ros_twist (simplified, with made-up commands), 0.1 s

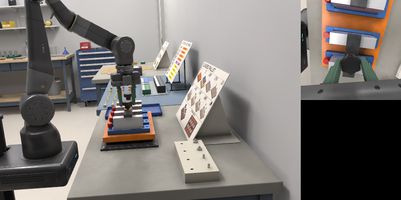R 396 67 156, 0 0 -100, 98 22 0, 41. Base. Camera 449 -1183 454, 3 97 -23, 100 -4 -6

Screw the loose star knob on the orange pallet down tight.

twist: {linear: {x: 0.000, y: -0.001, z: 0.000}, angular: {x: 0.05, y: 0.00, z: -1.98}}
gripper: {position: 0.030}
cmd_vel: {linear: {x: 0.000, y: 0.000}, angular: {z: 0.00}}
